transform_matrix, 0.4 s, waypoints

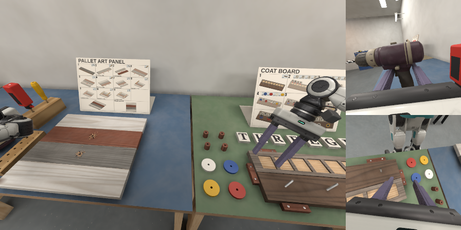R 433 -331 93, -29 40 -87, 48 85 23, 70. L 559 789 170, 23 97 0, 97 -23 1, 59. Base. Head 0 40. Camera 156 2 517, 76 0 -64, 0 -100 0
right matrix: -0.827 0.482 -0.290 0.433 0.353 0.846 0.399 -0.331 0.437 0.228 -0.870 0.093; gripper: 0.070
left matrix: -0.009 0.974 0.225 0.559 -0.001 -0.225 0.974 0.789 1.000 0.008 0.003 0.170; gripper: 0.059
base: 0.000 0.000 0.000
head: -0.001 0.699

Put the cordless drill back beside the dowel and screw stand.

right matrix: -0.828 0.481 -0.289 0.433 0.352 0.846 0.401 -0.333 0.437 0.230 -0.869 0.093
left matrix: 0.009 0.974 0.225 0.557 -0.010 -0.225 0.974 0.787 1.000 -0.011 0.008 0.158; gripper: 0.049
head: -0.002 0.699
